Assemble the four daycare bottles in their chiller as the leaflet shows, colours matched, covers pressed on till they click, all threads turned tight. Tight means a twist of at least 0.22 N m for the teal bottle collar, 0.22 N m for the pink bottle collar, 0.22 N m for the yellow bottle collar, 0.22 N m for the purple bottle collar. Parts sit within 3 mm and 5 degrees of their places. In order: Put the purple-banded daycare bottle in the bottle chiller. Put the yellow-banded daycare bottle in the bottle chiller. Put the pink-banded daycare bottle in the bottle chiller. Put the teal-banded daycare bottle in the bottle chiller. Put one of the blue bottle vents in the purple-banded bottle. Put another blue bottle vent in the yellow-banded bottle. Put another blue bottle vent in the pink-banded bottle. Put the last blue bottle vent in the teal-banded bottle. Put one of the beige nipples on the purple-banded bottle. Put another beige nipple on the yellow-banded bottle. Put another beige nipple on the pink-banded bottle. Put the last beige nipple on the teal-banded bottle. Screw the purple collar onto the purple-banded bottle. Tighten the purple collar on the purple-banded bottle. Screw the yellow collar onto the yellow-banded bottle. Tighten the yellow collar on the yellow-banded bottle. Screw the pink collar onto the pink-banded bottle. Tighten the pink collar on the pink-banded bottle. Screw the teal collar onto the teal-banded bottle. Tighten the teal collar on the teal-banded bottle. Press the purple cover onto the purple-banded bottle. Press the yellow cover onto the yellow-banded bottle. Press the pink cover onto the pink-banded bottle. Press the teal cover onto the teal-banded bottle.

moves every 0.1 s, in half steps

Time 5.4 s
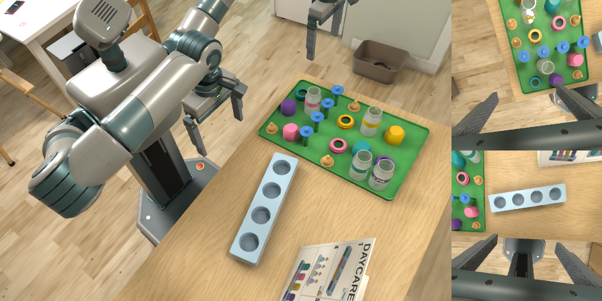C556 R471673378500600500432500427128e410620321 L553692474500600500432500427128e510633546

R496498499 L496498499
R496496499 L496494499
R496488499e503492501 L496488499e503488497
R497476499e504480501 L498476501e503478497
R498462501e504464501 L498462501e503464497
R496450501e504454501 L498448501e503452497
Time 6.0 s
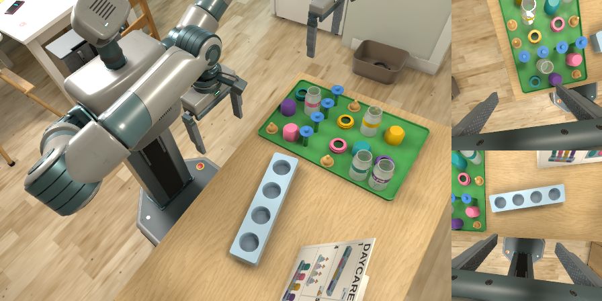C556 R471669378500600500432500427128e410617321 L553688474500600500432500427128e510631546

R496438501e503446501 L496436501e501442496
R496430499e501442504 L496428499e498436494
R496434499e503444503 L496434499e501438496
R496436499e503444503 L496436499e501438496
R496442501e504446501 L496442501e503442497
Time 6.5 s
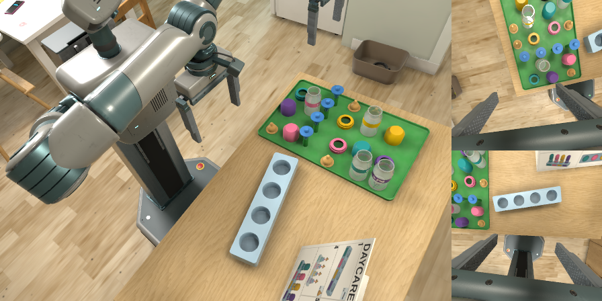C556 R471657378500600500432500427128e410606321 L553676474500600500432500427128e509619546

R498442501e504444501 L498442501e503442497
R498442501e503444501 L498440501e503442497
R497444499e503444501 L496440499e503442497
R496442499e503444501 L496438499e501442497
R496442499e502446499 L496442499e503442497
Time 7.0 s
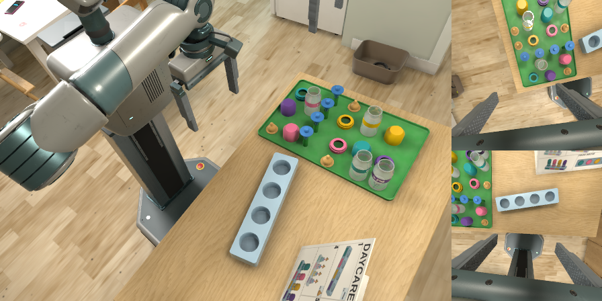C556 R471646378500600500432500427128e410595321 L553665474500600500432500427128e509608546

R496440499e504446501 L496440499e503442497
R496440499e504444501 L496440501e503442497
R496440499e504444501 L496438501e503440497
R496440501e504442501 L496440501e503440497
R496440501e503442501 L496438499e503440497
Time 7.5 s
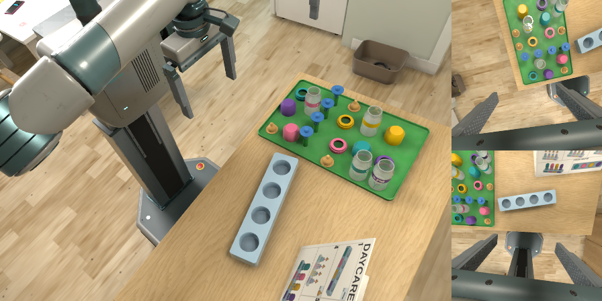C556 R471634378500600500432500427128e410583321 L553653474500600500432500427128e509597546

R496442499e504444501 L496442499e503442497
R496440499e503444501 L496440499e503440497
R496442499e504444501 L496440499e503442497
R496440499e504444501 L497440499e503440497
R496444499e504446499 L496444499e503442497
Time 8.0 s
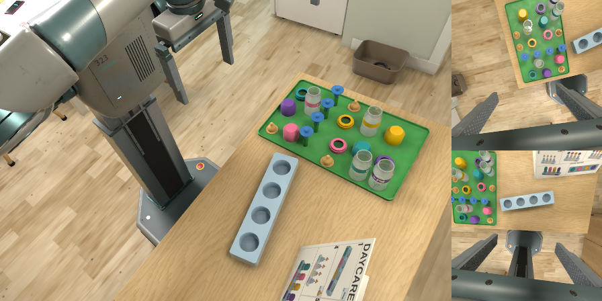C556 R471623378500600500432499427128e410572321 L553642474500600500432500427128e510585546

R496452499e506450498 L496452501e504448499
R498466501e506462498 L496464501e504460499
R498480501
hold
hold
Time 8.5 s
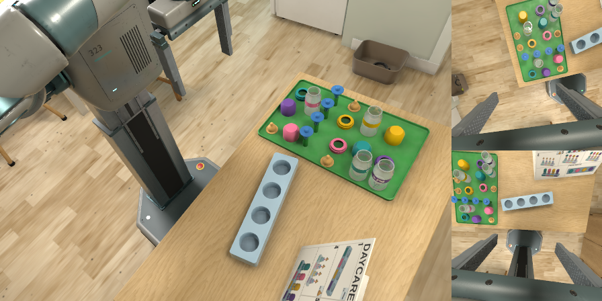C556 R472618378500600500432500427128e410565321 L553637474500600500432500427128e510578546

R496496499
L496494499
hold
hold
hold
B496507492
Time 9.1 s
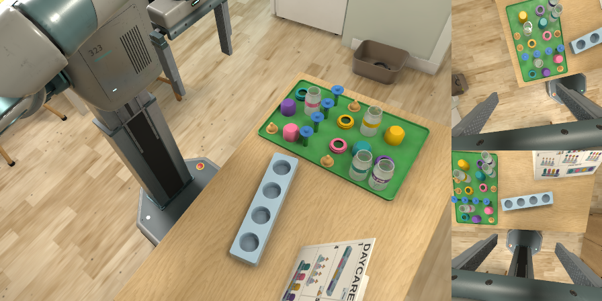C556 R471618378500600500432500427128e410565321 L553637474500600500432500427128e510578546

B489521478
B483535464
B480541458
B481539461
B485529471
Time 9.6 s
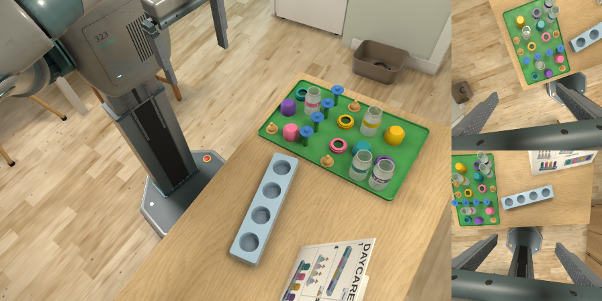C556 R468617386500600500424499435128e401564336 L560637472500600500424500435128e525578549

B493514485
hold
hold
hold
hold
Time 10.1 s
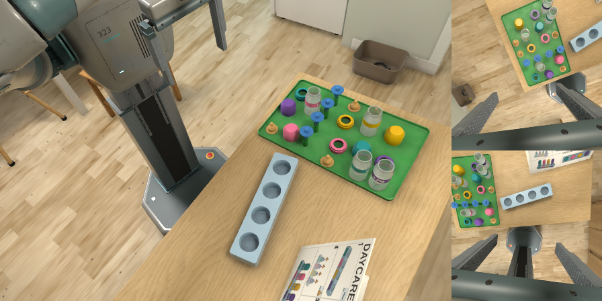C556 R467618384500600501422500437128e398565338 L561636468500600501422501437128e529577547

hold
hold
hold
hold
hold
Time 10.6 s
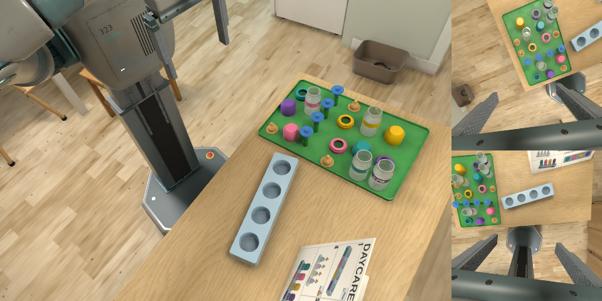C556 R468617388499600500422499437128e399565339 L563637471500600500422499437128e529578548

hold
hold
hold
hold
R475498495500506500500
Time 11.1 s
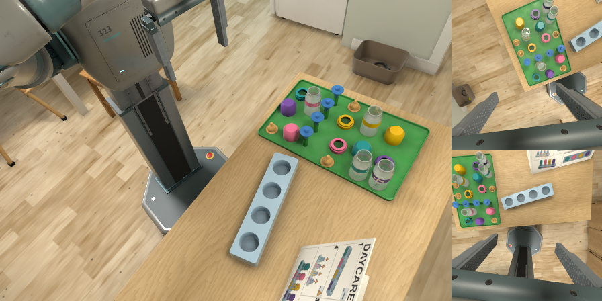C556 R468617387500600500422499437128e399565339 L562637471500600500422500437128e529578549

R449500484500512500500
R414500473502520499500
R388498468501524497500e400496465
R371498466499528498500e381496463
R364498465500530500500e372496468
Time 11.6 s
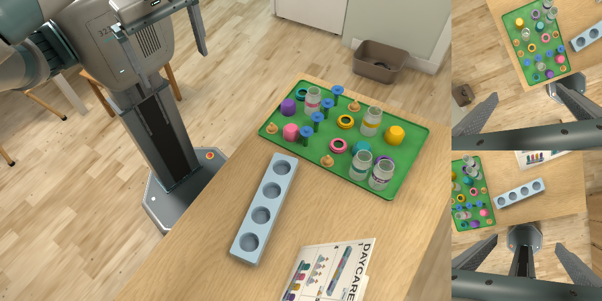C556 R453618382501600500415501447128e384564333 L562637470500600500422500437128e529578548

R362498466501532502500
R364498465501532502500
R363498464501532502500
R361500463501532502500e361518485
R361500463501532502500e358522491
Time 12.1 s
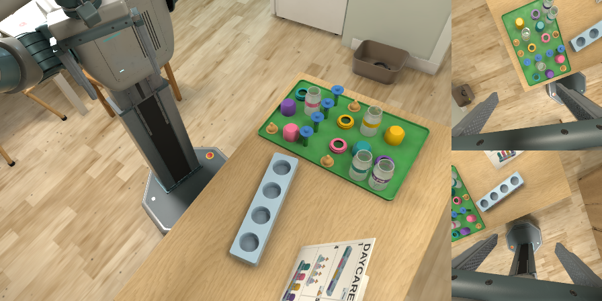C556 R427618375501600500406501466128e357566328 L562637470500600500422500437128e529578548

R364500465501532502500e363526497
R383498471499528503500e383528501
R409498478499522503500
R442498485
hold
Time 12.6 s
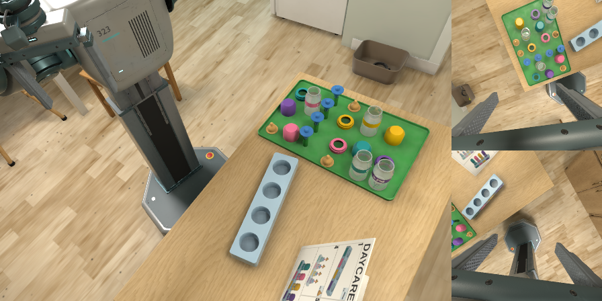C556 R406618369500600500401500483128e335571328 L562636470500600500422500437128e529578548

R487498498500502500500
hold
hold
hold
hold
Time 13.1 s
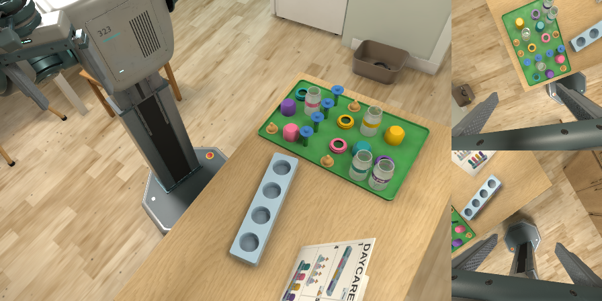C556 R405617369500600500401500484128e333571328 L562637470500600500422500437128e529578548

hold
R496500500
R494498501
hold
R494498501
hold
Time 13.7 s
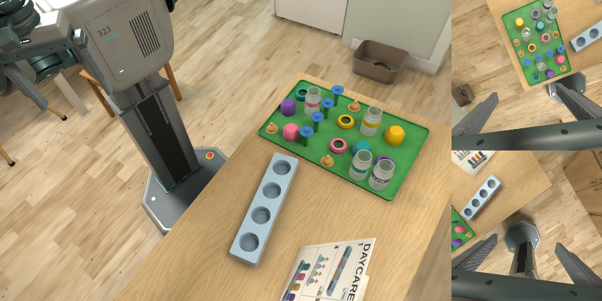C556 R404617369500600500401500484128e333571328 L562637470500600500422500437128e529578548

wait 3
L499498503
L503500505498498501500
L509502509496498500500
L515506512494496501500
L522508516492496502500
